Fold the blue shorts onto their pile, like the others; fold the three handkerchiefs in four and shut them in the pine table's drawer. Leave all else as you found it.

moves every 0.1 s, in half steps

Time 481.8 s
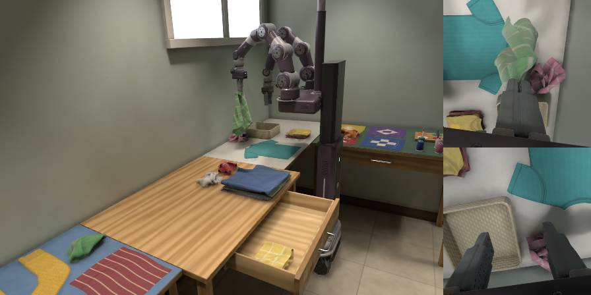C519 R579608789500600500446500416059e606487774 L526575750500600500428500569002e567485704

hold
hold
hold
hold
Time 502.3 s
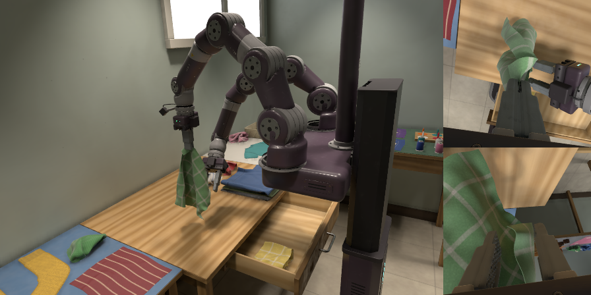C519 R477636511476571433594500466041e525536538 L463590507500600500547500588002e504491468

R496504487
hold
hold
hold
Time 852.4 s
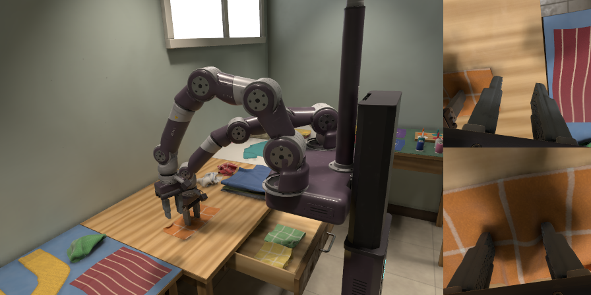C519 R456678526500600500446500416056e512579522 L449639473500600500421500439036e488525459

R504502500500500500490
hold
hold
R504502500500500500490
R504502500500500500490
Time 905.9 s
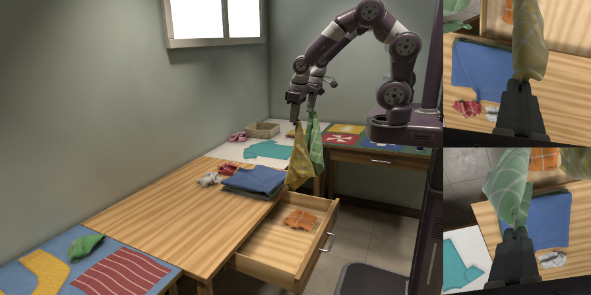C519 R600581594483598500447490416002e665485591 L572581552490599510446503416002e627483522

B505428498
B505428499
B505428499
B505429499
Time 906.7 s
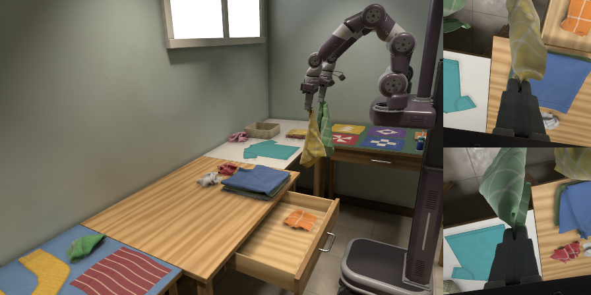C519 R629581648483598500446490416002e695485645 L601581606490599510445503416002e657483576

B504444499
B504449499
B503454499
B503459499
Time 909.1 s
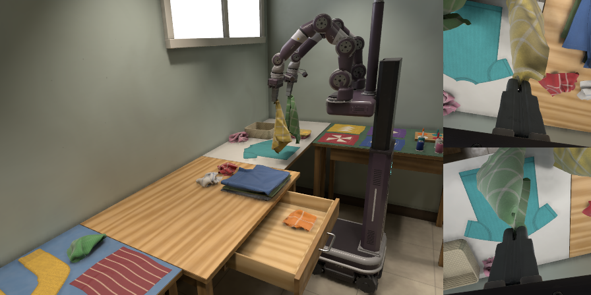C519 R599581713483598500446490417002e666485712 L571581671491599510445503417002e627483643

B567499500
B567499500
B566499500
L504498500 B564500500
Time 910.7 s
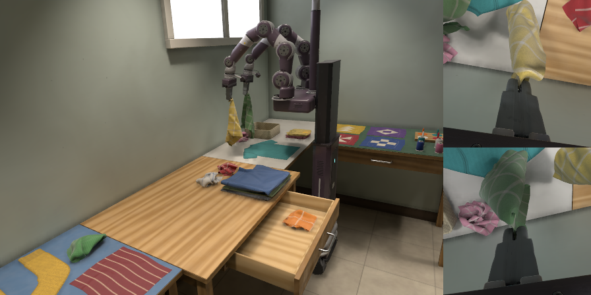C519 R534581756483598500446490417002e603485755 L506581714491599510445503417002e563482686

hold
hold
hold
hold
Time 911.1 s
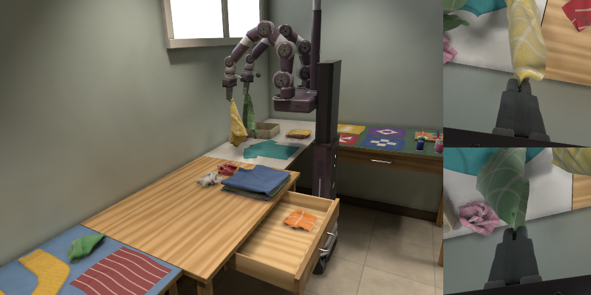C519 R535581756483598500446490417002e602485755 L506581714491599510445503417002e563483686

hold
hold
hold
hold
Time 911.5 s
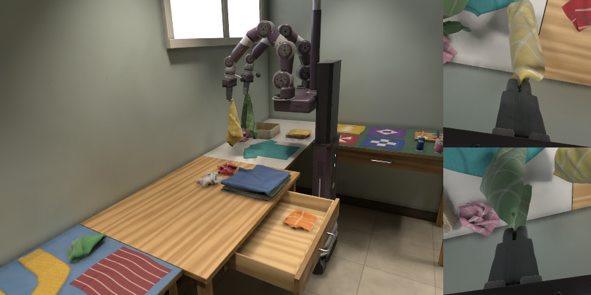C519 R535581756483598500446490417002e602485755 L506581714491599510445503417002e563483686

hold
hold
hold
hold
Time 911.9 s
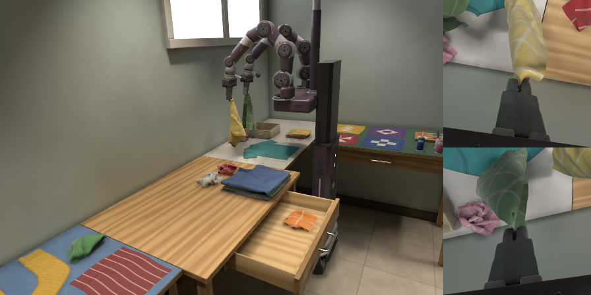C519 R534581756483598500446490417002e602485755 L506581714491599510445503417002e563483686

hold
hold
hold
hold
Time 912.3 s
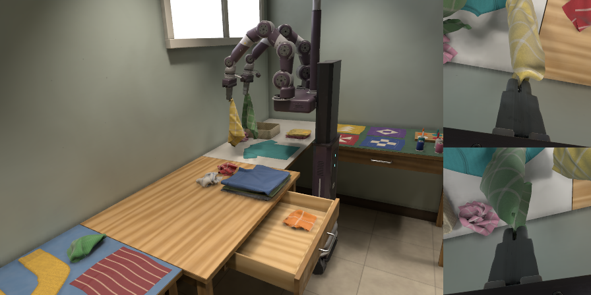C519 R535581756483598500446490417002e602485755 L506581714491599510445503417002e563483686

hold
hold
hold
hold
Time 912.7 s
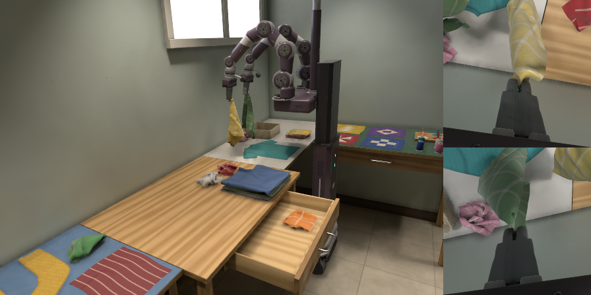C519 R535581756483598500446490417002e602485755 L506581714491599510445503417002e563483686

hold
hold
hold
R491498509 L492498511
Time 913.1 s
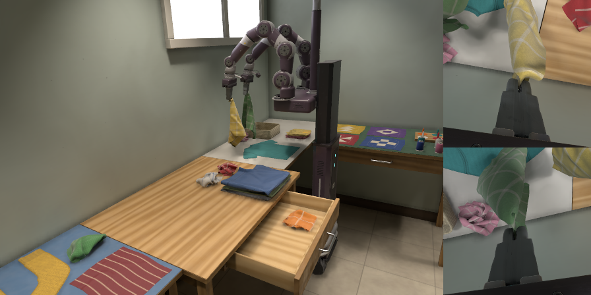C519 R534581756483598500446490417002e602485755 L506581714491599510445503417002e563483686

R476498519501500502500 L479498524501500502500
R461502529502500504500 L465500538500500504500
R451504536503500505500 L455504545501498506500
R451504536503500505500 L455506545
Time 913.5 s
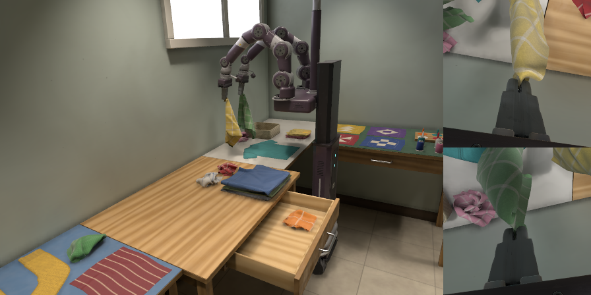C519 R525582763481598501446490417002e596488757 L498582722488599510445502416002e557485691

R454506534503500505500 L459506543503500505500
R459508530503500505500 L465506538504500507500
R466508526503500505500 L470506533502498508500
R470510521503498505500 L474508529501498506500
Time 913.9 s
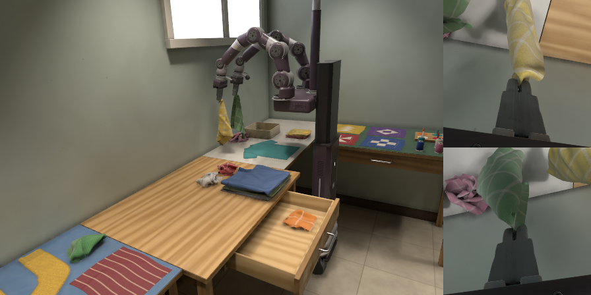C519 R516584769478598502447490416002e590492760 L489584730485598510446500416002e550489696

R476512519503498505500 L479510524
R480514514 L485514519502500504500
R485518510 L490518516
R488526508 L493524513
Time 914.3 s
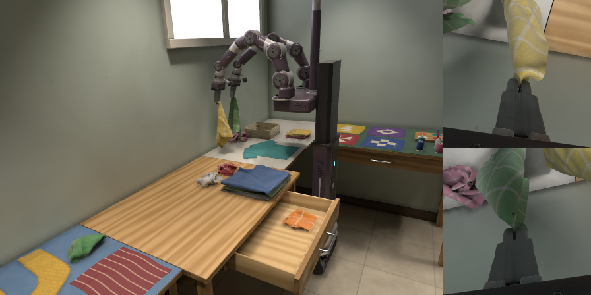C519 R511588772476597503447490416002e585496762 L486588734483598511446500416002e547493699

R490530507 L494530510
R491536509 L494536510
R493540508 L496540509
R496540504 L499542507
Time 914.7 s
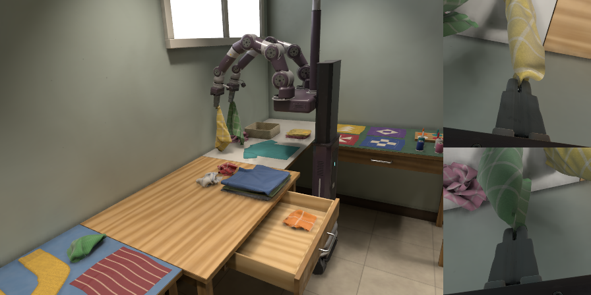C519 R509597774477597503447490416002e581501763 L484597736483598511446500416002e542497702

R497540504 L501540506
R501540502 L502540504
R502540499500500500500 L504540503
R502540499501500497500 L504538503500500500500
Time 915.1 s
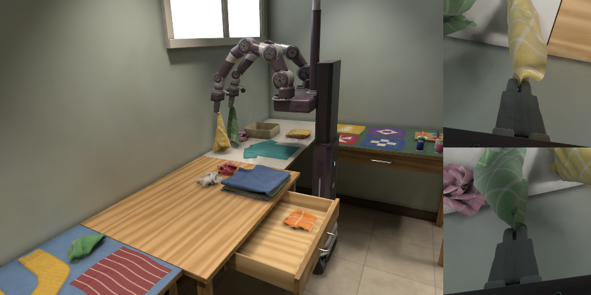C519 R508606774477597503447490416002e577507764 L484606737483598511446500416002e539502704

R503540501 L501540502
R503540501499500498500 L501542502499500498500
R503542501498500496500 L503542501
R502542499 L504542503497500499500
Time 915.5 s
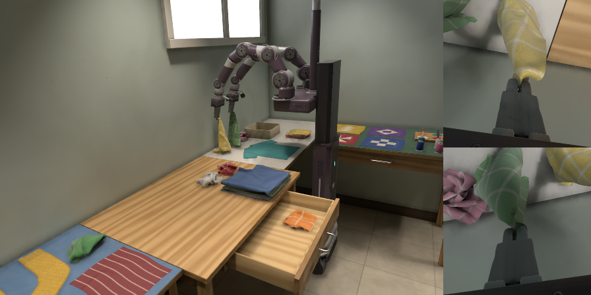C519 R508616774480598502447491416002e573513764 L484616737484598510446500416002e535508707

R502542499501500497500 L504542503
R504542500500500496500 L503540501500500500500
R504542500 L504540498
R506540499499502498500 L504540498499500498500
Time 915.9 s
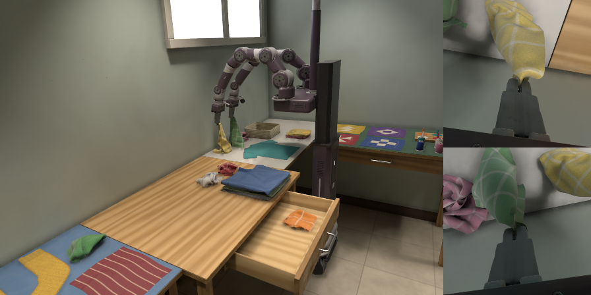C519 R508626774483598502447493416002e569520765 L484626738485598510446500416002e532515709

R505540497501500497500 L505542497498500496500
R507542496500500496500 L505542497
R510542497 L506542495499500498500
R512542496499500498500 L507540492496500497500
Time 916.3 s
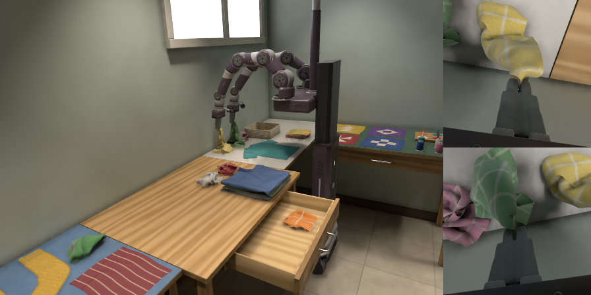C519 R510635773485599502446494416002e567527765 L484636737488599508446500416002e529522711

R513542496498500496500 L509542491
R515540495 L509540491499500498500
R515538495501500497500 L508540489498500496500
R515538495501500497500 L510538488
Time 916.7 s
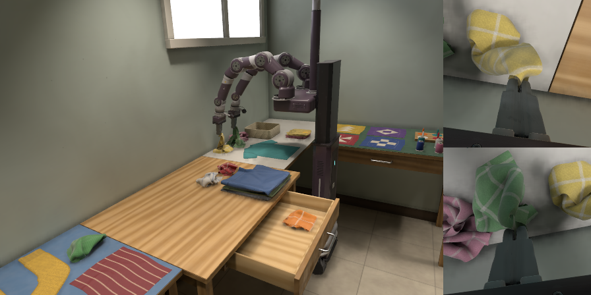C519 R512645772488599502446495416002e565534764 L486645735490599506446500416002e526529712

R514536493500500496500 L508534489499500498500
R516532492 L508532489498500496500
R517532494499500498500 L510532488
R517532494498500496500 L509530487497500499500
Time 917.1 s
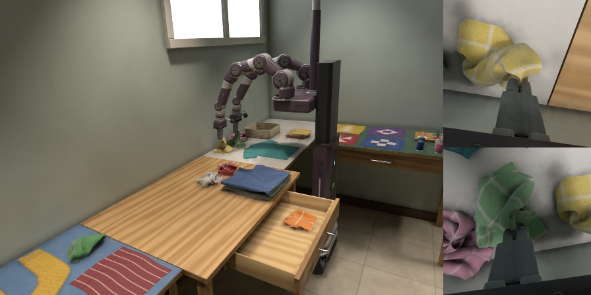C519 R515653771491600501446496416002e564540764 L487653732492600505446500416002e524536712

R516528492 L510528484497500499500
R520528490501500497500 L510528484498500496500
R521526492501500497500 L510526484
R519522493 L510522484499500498500
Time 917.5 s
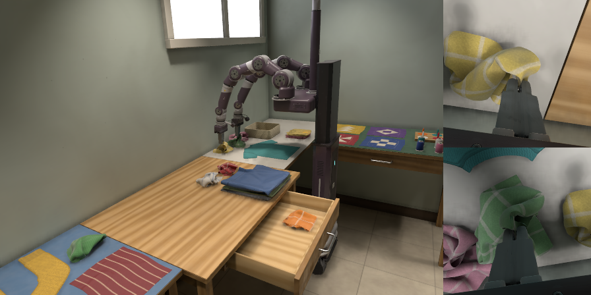C519 R519659769493600501446497416002e563544763 L489659728495600504446500416002e523541711

R517518494499500498500 L509518487
R515514495 L508514489497500499500
R512508496499500498500 L505508493
L503502496
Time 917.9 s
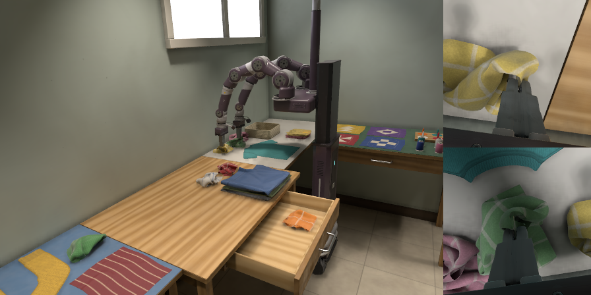C519 R521662767494600501446498416002e563546762 L490662726495600503446500416002e522543710

R502500499
hold
R503498501
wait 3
R503498501
hold
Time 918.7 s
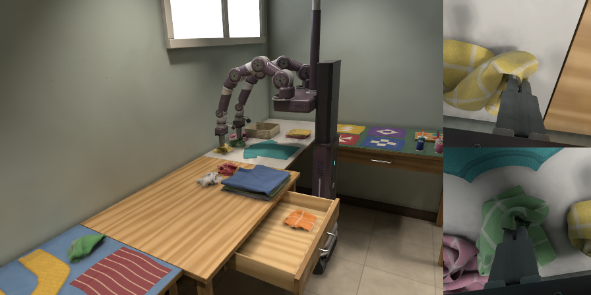C519 R521662768494600501446497416002e563546763 L490662726495600503446500416002e522543710

hold
R505500497 L499498494
R508502494 L496498487
R510504488 L491498482
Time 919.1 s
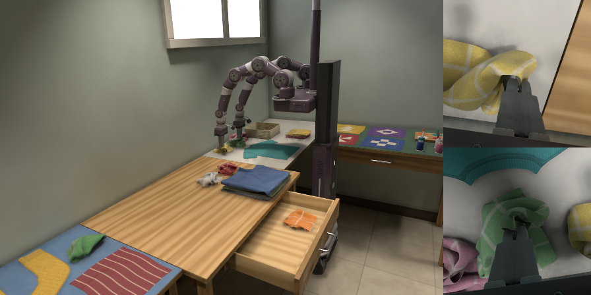C519 R522663767494600501446497416002e563546762 L489662725495600503446500416002e522543709

R511506486 L487498478
R512508487 L485498474
R512510487 L487498473
R514510488 L487496473
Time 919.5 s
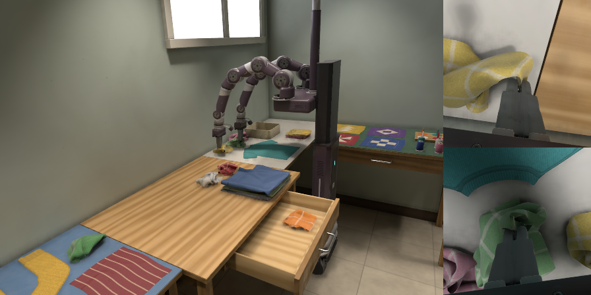C519 R524665764494600501446498416002e563547760 L485662719496600503446500416002e520544705

R514510488 L486496476
R511510490 L486498476
R511510490 L487502475
R512510492 L487504475
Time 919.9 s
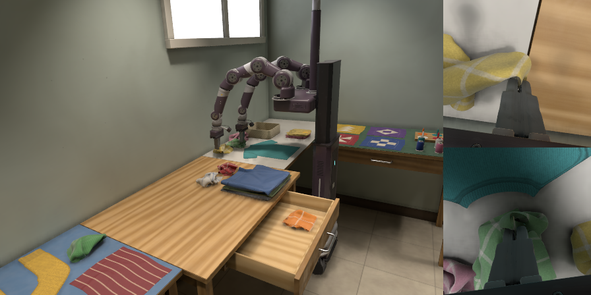C519 R526668761494600501446498416002e563549759 L482663713496600503446500416002e518545701

R512510492 L487504475
R512512492 L487504475
R512514492 L487506475
R513512494 L491508478
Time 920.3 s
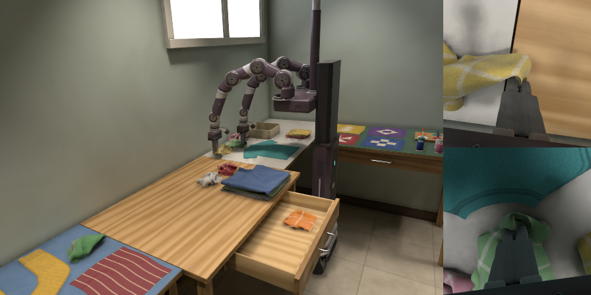C519 R528670760494600501446498416002e564551758 L479664708496600503446500416002e516547697

R511510495 L493506481
R507508496 L495504485
R504504498 L497502490
R504500500 L498500496
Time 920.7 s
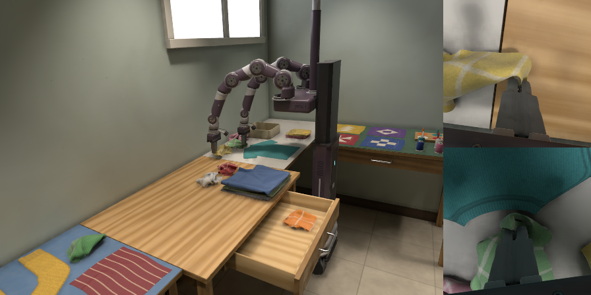C519 R529673759494600501446497416002e564552757 L477666705496600503446500416002e515549695

hold
hold
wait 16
L508500503
R500500500 L514504506
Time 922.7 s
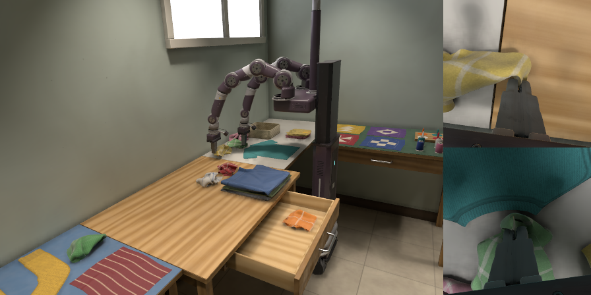C519 R529673759494600501446497416002e564552757 L477666705495600503446500416002e515549695

L521508510
R503500501 L524510513
L527510513
R503502501 L528512515
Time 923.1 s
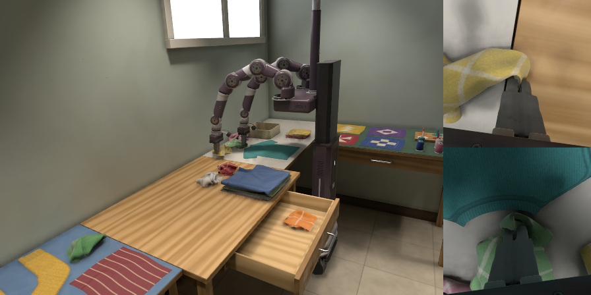C519 R529673759494600501446497416002e564553757 L481668707495600503446500416002e516550697

L526512516
R501500502 L525512514
R501500502 L524510513
L521508512
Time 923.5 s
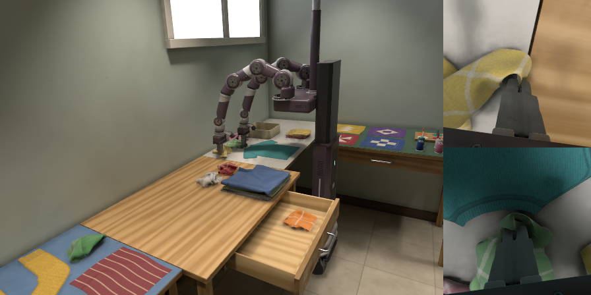C519 R528674759495600501446498416002e564554757 L487672711495600503446500416002e518551700

L517504507
L512502505
L506500504
hold
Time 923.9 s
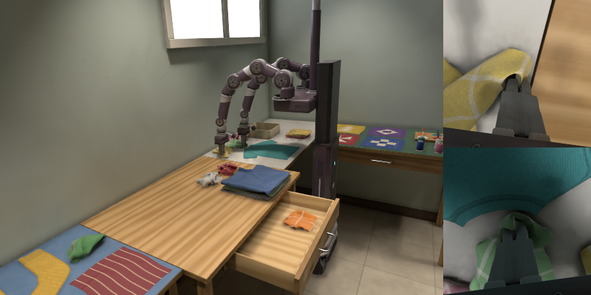C519 R528674759494600501446497416002e564554757 L489673712495600503446500416002e518552701

L503498501
hold
hold
R503500501500500500522 L503498501500500500522
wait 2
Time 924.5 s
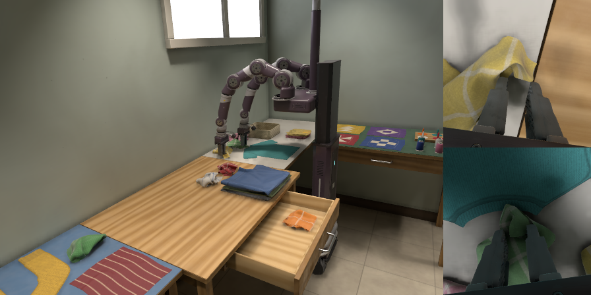C519 R529674759495600501446498416024e564554757 L489673712496600503446500416024e518552701

hold
hold
hold
hold
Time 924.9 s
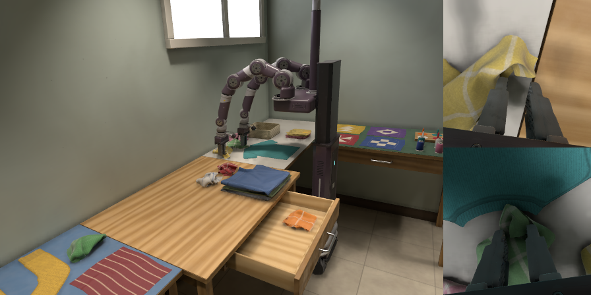C519 R528674759495600501446498416024e564554757 L489673712496600503446500416024e518552701

hold
hold
hold
hold
R503492501 L502492499
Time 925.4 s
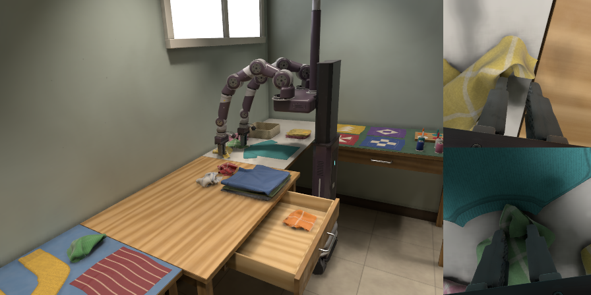C519 R528674759495600501446498416024e564554757 L489673712496600503446500416024e518552701

R503486501 L502486499
R503480501 L503480501
R504474500500500500503 L503474501500500500503
R502470499 L503470501
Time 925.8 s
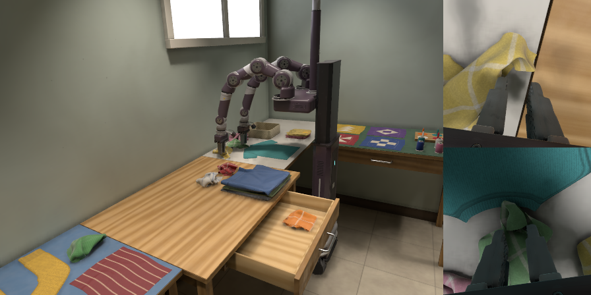C519 R528671759494600501446497416024e564550757 L489670712495600503446500416025e519548701

R502468499 L503468501
R503466501 L503466501
R503464501 L502464499
R504464500 L504464498
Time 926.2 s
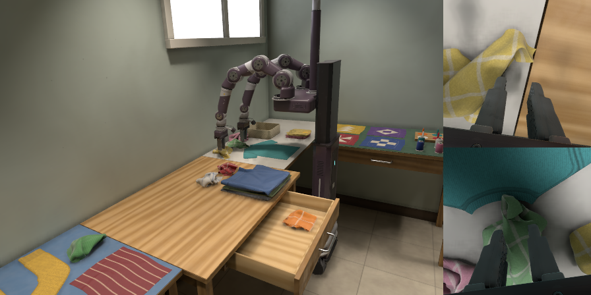C519 R528663759494600501446497416027e565543757 L489662712495600503446500416027e519541701

R507462501501500497504 L505462497499500498504
R512460501 L513460494
R517458503499500498500 L516458492499500498500
R524456504499500498500 L520456490499500498500
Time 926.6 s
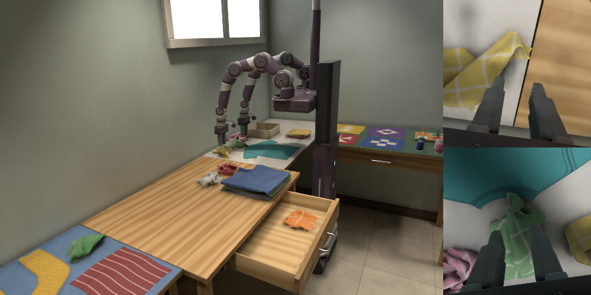C519 R530654759495600501446498416031e566535757 L491654711496600503446500416031e521533700

R527454504499500498503 L524454486499500498504
R531452504500500496500 L529452481496500497500
R534450505 L532450479
R538448505 L533448477
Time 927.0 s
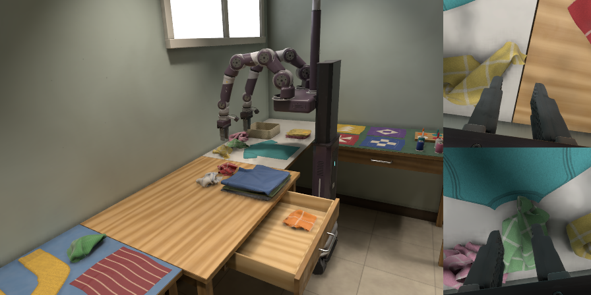C519 R536644760497600501446499416034e570524758 L496644707497600501446500416035e525522698

R543446505499500498504 L538446474499500498503
R546444506498500496500 L542444472498500496500
R547444508 L542444472498500496500
R544448507501500497500 L540448473
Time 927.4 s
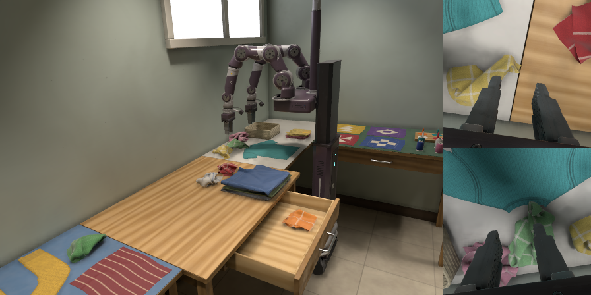C519 R544633761498600500446499416038e578511759 L503633702498600501446500416038e532510693

R540454504501500497500 L537454475
R531466504 L529464481498500496500
R522476504501502497503 L521476487498500496503
R513486503 L511488495
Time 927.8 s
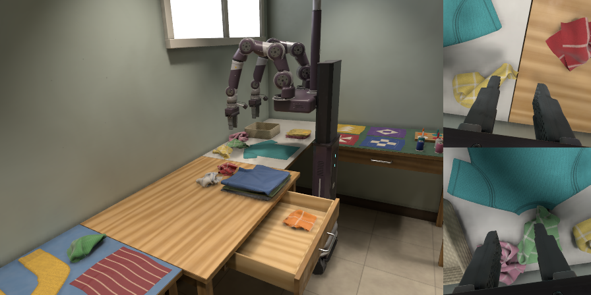C519 R552624762499600500446500416041e584504759 L511624697500600500446500416041e538503690

R504496500499500498500 L505494497
hold
hold
R504498500
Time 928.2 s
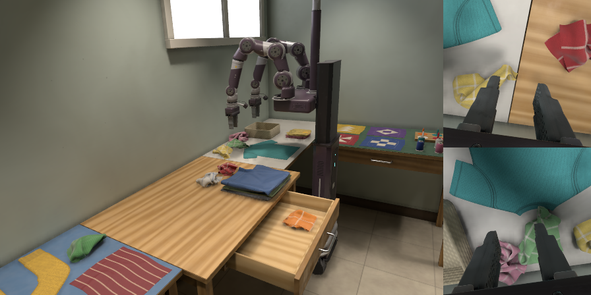C519 R552624762500600500446500416041e584504759 L511623697500600500446500416041e538502690

hold
hold
hold
L505504488500496500500
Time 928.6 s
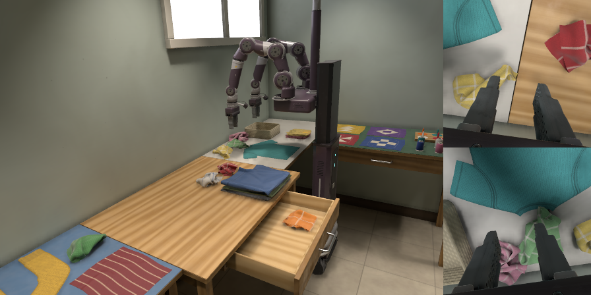C519 R553624762500600500446500416041e584504759 L511623696500600500446500416041e538502690

L510508475500492500504
L519512462500488500500
L522516451498486501508
L522518446498484501500
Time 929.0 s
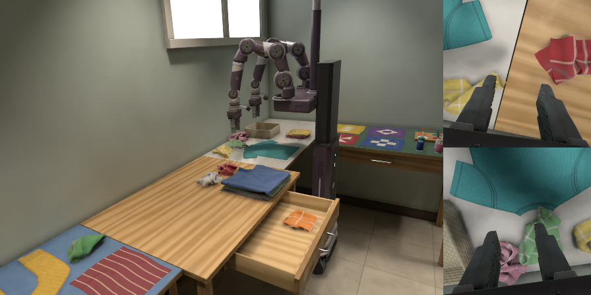C519 R553624762500600500446500416041e584504759 L515627687500600500454500411049e537503685

L521518445500484500504
L521518445500484500500
L524518445498484501503
L524518445498484501500
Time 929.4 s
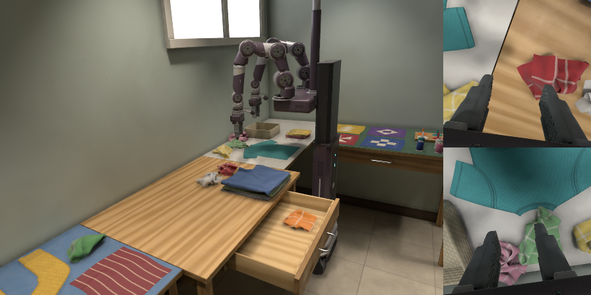C519 R553624762500600500446500416041e584504759 L518631677500600500464500407056e536506677

R503498501e498500501 L524518445498484501503e503516461
Re500498500 L521516452498484501500e503516461
Re498500501 L519514457500486500500e504514467
L513510467500490500500e503510474
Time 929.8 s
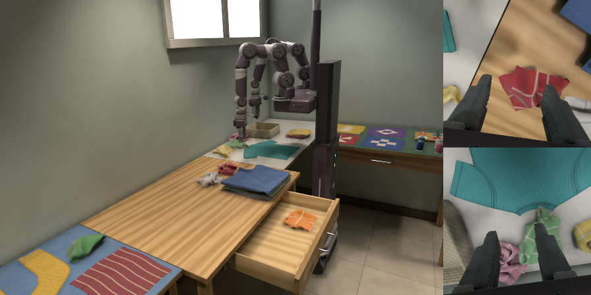C519 R553623762500600500446500416041e584503759 L522635666500600501475501403059e536509669

Re498500501 L511506477498494501500e507508483
hold
hold
L503496501500500500500
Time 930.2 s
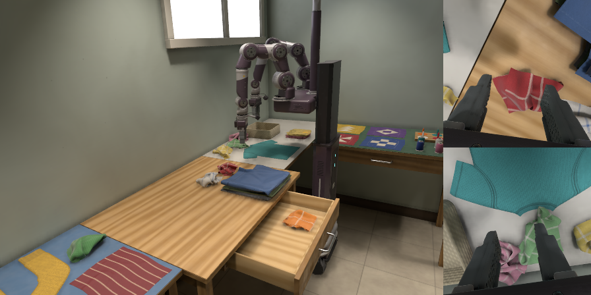C519 R553624762500600500446500416041e584503759 L524636663500600500478500402059e537510667

hold
hold
B499500500
B491500500
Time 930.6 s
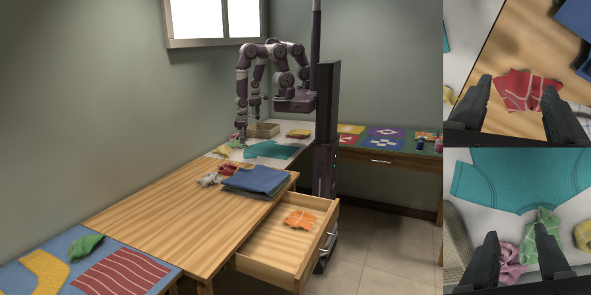C519 R553624762500600500446500416041e584503759 L524636663500600500478500402059e537510666

B476499500
B461499499
B452499499
L511496495 B449499499
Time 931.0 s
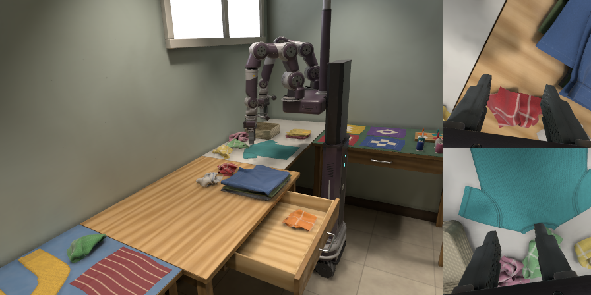C519 R568623752500600500446500416041e597503751 L539636654500600500478500402059e550510658

B453499500
B464499500
B480500500
hold
